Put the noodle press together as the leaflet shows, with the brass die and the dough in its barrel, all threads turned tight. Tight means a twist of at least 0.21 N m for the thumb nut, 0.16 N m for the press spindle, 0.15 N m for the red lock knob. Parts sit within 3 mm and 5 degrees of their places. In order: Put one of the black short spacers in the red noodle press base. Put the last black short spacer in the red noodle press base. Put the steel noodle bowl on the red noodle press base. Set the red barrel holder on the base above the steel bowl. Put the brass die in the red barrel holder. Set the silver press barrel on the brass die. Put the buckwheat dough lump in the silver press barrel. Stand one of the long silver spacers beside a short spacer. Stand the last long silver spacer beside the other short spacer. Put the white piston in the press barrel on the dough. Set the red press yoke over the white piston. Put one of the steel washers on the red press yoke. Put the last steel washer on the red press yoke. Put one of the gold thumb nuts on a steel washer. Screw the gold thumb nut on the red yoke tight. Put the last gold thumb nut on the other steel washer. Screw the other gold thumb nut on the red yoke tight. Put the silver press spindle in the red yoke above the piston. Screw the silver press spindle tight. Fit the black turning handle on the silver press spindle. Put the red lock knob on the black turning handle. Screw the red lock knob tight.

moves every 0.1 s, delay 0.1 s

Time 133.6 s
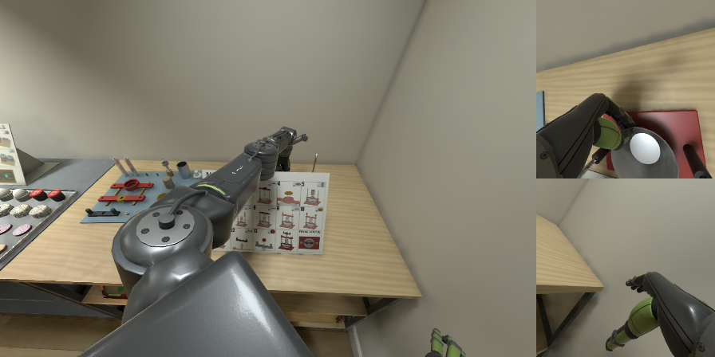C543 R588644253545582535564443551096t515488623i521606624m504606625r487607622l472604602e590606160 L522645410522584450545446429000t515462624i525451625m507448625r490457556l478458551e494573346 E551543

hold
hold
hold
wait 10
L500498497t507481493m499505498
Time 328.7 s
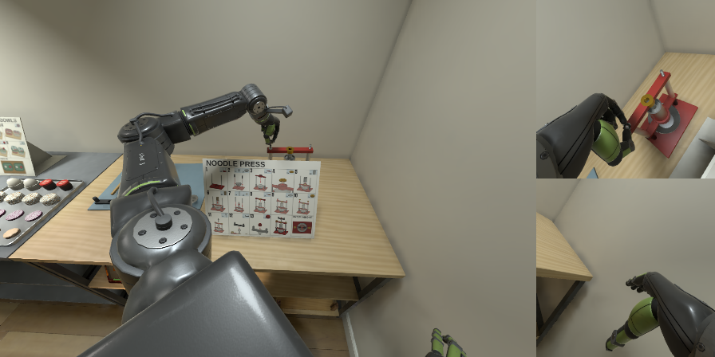C543 R588644253546582535564443551096t515488623i521606624m504606625r487607622l472604602e591605161 L510593405501600499457499410003t518467607i518442608m507456567r490458560l479460554e437556346 E551543

L552503507e546505517
L552503506e548507514
L550502506e547505510
L544504505t500497498e543501507
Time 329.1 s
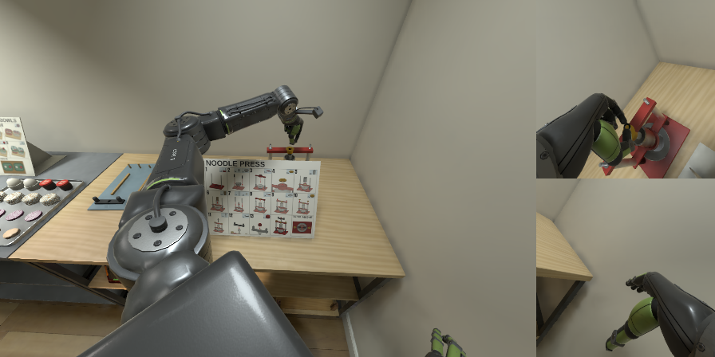C543 R588644253545582535564443551096t515488623i521606624m504606625r487607622l472604602e591605160 L533595408500600499457499410003t518467607i518442608m507456567r490458560l479460554e458558352 E551543

L531507503m500500499e530503503
L516510501t500496498i501505498r500500499l500500499
L505507500i501504498m500500498
Lt500497499i500503499m500500499
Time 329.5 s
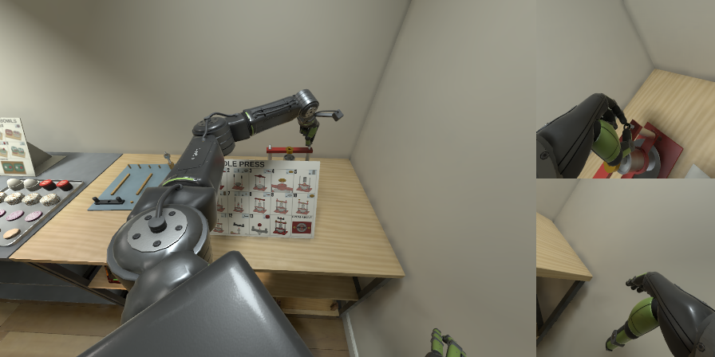C543 R588644253545582535564443551096t515488623i521606624m504606625r487607622l472604602e590605160 L544599410500600499457499410003t518467606i518442608m507456566r490458559l479460554e466559353 E551543

Lm500500501
Lr500500501l500500501
Lm500500502
hold
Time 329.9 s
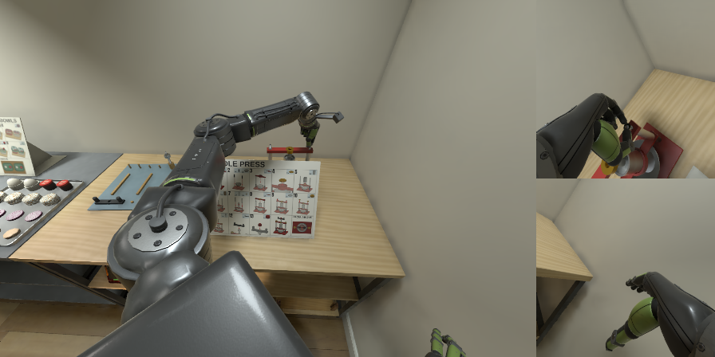C543 R588644253545582535564443551096t515488623i521606624m504606625r487607622l472604602e590605160 L544600410501600499457500410003t518467607i518441608m507456567r490458560l478460554e466559353 E551543

L500498498
hold
L499498498
hold
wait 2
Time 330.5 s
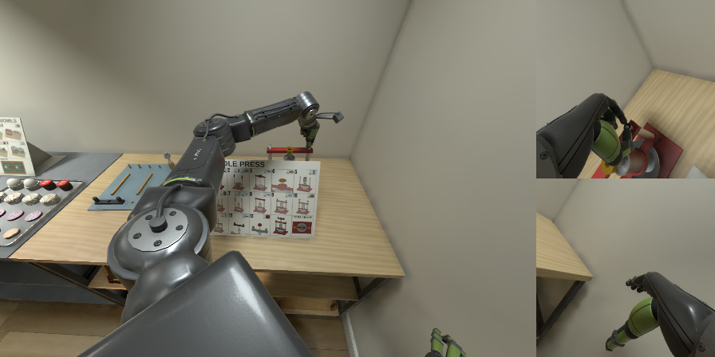C543 R588644253545582535564443551096t515488623i521606624m504606625r487607622l472604602e591605160 L544600410501600499457500410003t518467607i518441608m507456568r490458560l478460554e466559353 E551543

L500499503
L500500507
L500500505
hold
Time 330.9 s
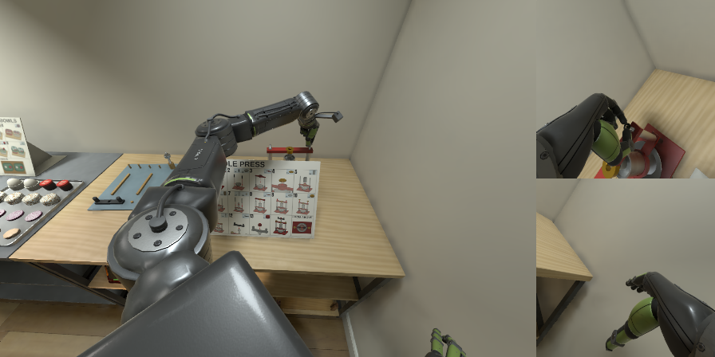C543 R588644253545582535564443551096t515488623i521606624m504606625r487607622l472604602e590605160 L544600412501600499457500410003t518467607i518441608m507456568r490458560l478460554e467559353 E551543

hold
hold
L499499498
hold
hold
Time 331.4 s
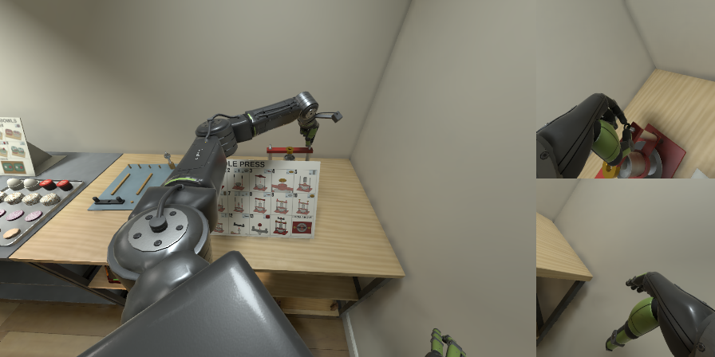C543 R588644253545582535564443551096t515488623i521606624m504606625r487607622l472604602e590605160 L544600412501600499457500410003t518467607i518441608m507456568r490458560l478460554e467559353 E551543

L499501499
L499503498
L500504498
L500504499
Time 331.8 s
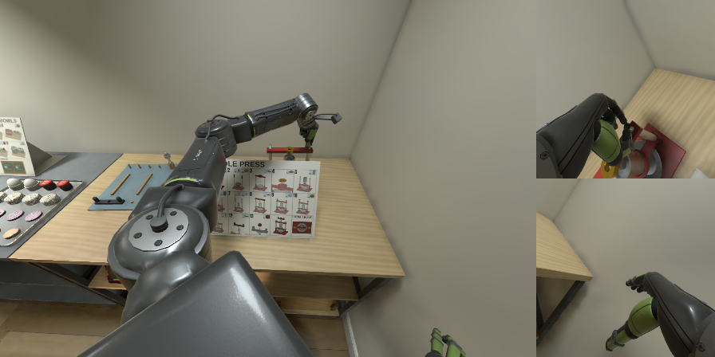C543 R588644253545582535564443551096t515488623i521606624m504606625r487607622l472604602e590605160 L544602412501600499457500410003t518467607i518441608m507456568r490458560l478460554e467560353 E551543

L500504499
L499504498
L499504498
L499504499
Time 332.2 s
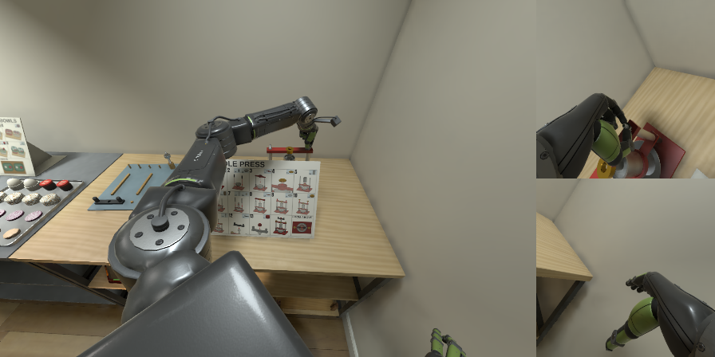C543 R588644253545582535564443551096t515488623i521606624m504606625r487607622l472604602e590605160 L544604412501600499457500410003t518466607i518441608m507456568r490458560l478460554e467561352 E551543

L500504499
L500504498
hold
hold
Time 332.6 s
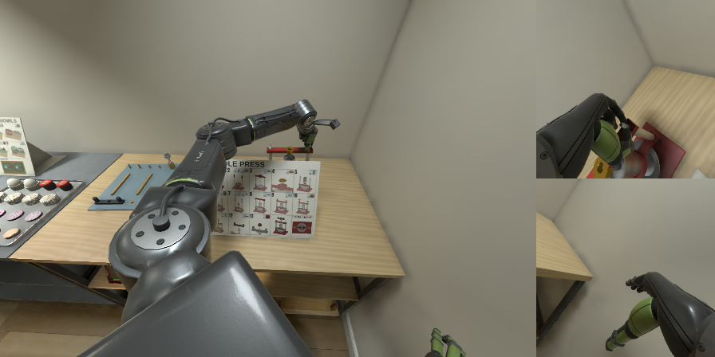C543 R588644253545582535564443551096t515488623i521606624m504606625r487607622l472604602e591605161 L544606412501600500457500410003t517467607i518441608m507456568r490458560l478460554e467562352 E551543

L500498499
hold
hold
hold
